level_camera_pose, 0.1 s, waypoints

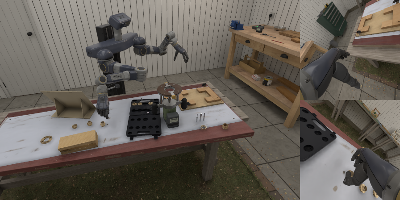R -314 707 904, 1 100 -4, 14 -4 -99, 24, tips 16 20 106, 17 75 107, 6 44 74, -10 40 66, -21 39 59. L 243 611 1566, 0 100 0, -81 0 58, 96, tips 15 12 123, 21 -106 124, 4 -106 125, -13 -107 122, -28 -104 102. Base. Camera 774, -3 55 84, 100 6 0
R421677476501600496514496401024t500500500i500500500m500500500r500500500l500500500 L561653641500600500419500558096t500500500i500500500m500500500r500500500l500500500 B500500500

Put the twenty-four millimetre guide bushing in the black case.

R408680474500600496509496400025t500499501r500500499
